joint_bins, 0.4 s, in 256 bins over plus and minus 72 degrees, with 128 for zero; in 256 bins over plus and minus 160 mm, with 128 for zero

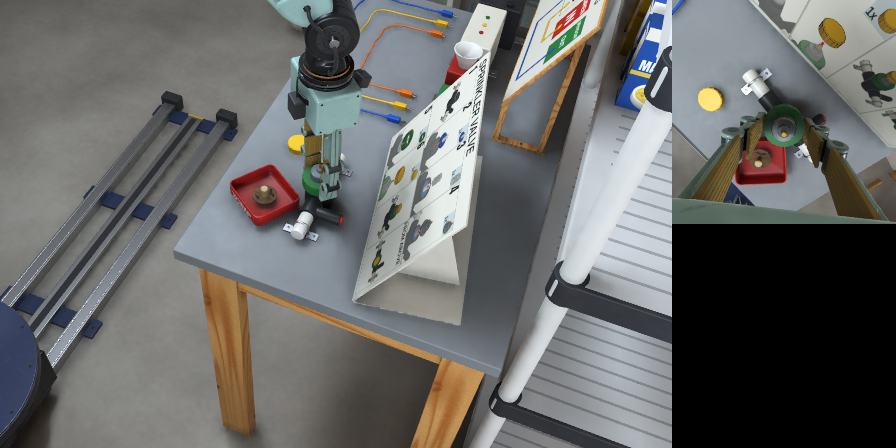R joints -30 56 86 0 38 166, 804 438 74, 0 0 -100, 70 -72 1, 65. Torso joints 228. Camera 1111 -443 1083, -18 60 -78, 93 36 6

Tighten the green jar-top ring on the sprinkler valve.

128 128 128 128 128 128 116 128
